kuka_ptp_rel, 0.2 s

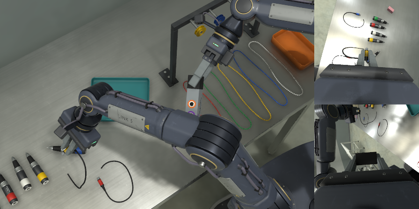R joints -33 42 10 67 37 69 3, 394 226 1187, -34 78 -52, 28 -44 -85, 55. L joints 4 21 -32 77 -38 58 -93, 437 601 1061, 0 54 -84, 96 22 15, 11. Torso joints 498. Camera -26 545 2075, 41 -20 -89, -46 -89 -1

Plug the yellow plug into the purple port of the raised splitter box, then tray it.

R: PTP_REL {A1 0.97, A2 -0.35, A3 0.96, A4 0.08, A5 -0.15, A6 0.33, A7 -3.96}
R: GRIP(44.6)
L: PTP_REL {A1 1.20, A2 -8.31, A3 4.31, A4 -1.49, A5 7.12, A6 4.00, A7 -12.81}
L: GRIP(0.3)
